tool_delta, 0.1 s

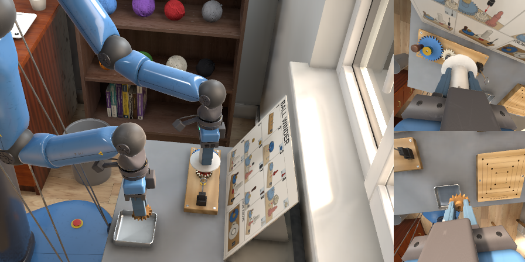R -88 958 810, 10 99 -3, 1 -3 -100, 21. L 82 984 1036, 0 100 0, 10 0 -99, 38. Base. Camera 1124, 4 65 76, 100 -6 0

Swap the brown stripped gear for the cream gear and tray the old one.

R500500500500500500479 L500500502500500500462 B500500500
